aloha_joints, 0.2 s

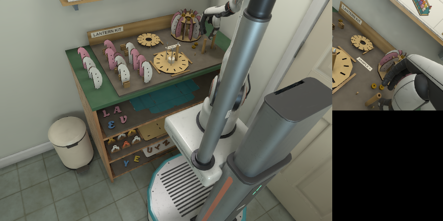R joints 44 18 105 38 50 -101, 570 -311 1005, 6 2 -100, 99 16 7, 32, tips 21 40 177, 34 93 178, 9 93 178, -14 57 94, -30 56 85. Torso joints 533. Base. Camera -336 526 1699, 55 -37 -75, -49 -87 7
[0.775, 0.310, 1.839, 0.667, 0.869, -1.765, 0.23, 0.021, 0.040, 0.177, 0.034, 0.093, 0.178, 0.009, 0.093, 0.178, -0.014, 0.057, 0.094, -0.030, 0.056, 0.085, 0.533, 0.000, 0.000, 0.000]

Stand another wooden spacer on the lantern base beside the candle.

[0.776, 0.308, 1.844, 0.671, 0.865, -1.769, 0.21, 0.021, 0.044, 0.177, 0.034, 0.090, 0.178, 0.009, 0.089, 0.178, -0.014, 0.057, 0.094, -0.030, 0.056, 0.084, 0.533, 0.000, 0.000, 0.000]
